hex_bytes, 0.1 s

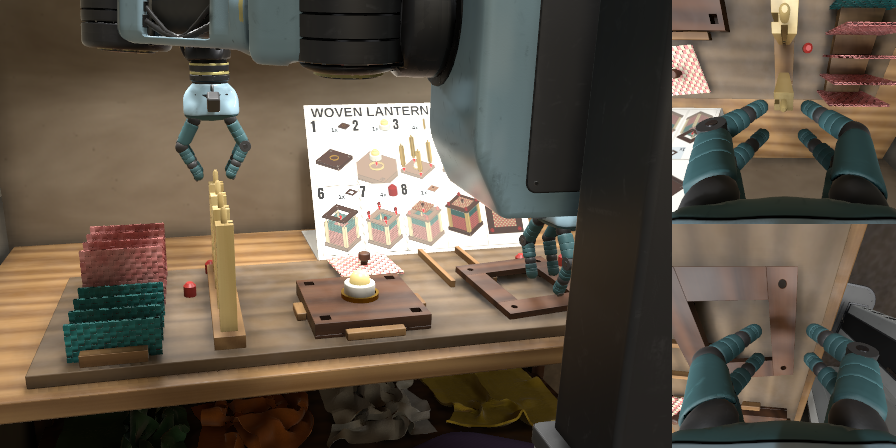R 317 346 908, 0 100 2, 33 2 -94, 46, tips 19 -31 131, 19 31 131, -19 31 131, -19 -31 131. L -190 219 1040, 0 100 0, -98 0 -21, 33, tips 18 25 131, 19 -24 131, -19 -25 131, -19 24 131. Base. Camera 414, 0 28 96, 100 0 0

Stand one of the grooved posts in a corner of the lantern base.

80080080080080080097A8008008008008008008008008008008008007FF7F9842800800800B38800800800800800800800800800800800800800800800
